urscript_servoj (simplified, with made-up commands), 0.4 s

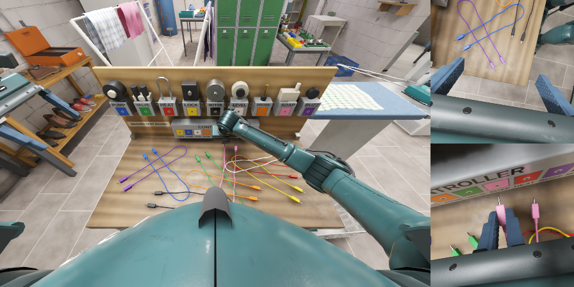R joints 52 14 -64 83 27 -82 57, 568 -43 85, 48 0 -88, 0 -100 0, 12. L joints 56 84 -38 98 115 -102 -71, 380 405 323, 1 -44 -90, -100 -1 -1, 110. Torso joints 449. Base. Head 0 49. Camera 108 0 574, 66 0 -75, 0 -100 0
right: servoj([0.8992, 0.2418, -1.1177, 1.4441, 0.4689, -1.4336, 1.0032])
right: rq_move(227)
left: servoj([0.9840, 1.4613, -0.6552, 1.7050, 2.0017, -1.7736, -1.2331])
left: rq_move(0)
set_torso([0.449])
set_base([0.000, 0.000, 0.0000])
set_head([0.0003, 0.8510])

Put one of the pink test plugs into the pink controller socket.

right: servoj([0.9007, 0.2387, -1.1169, 1.4309, 0.4685, -1.4243, 0.9981])
right: rq_move(255)
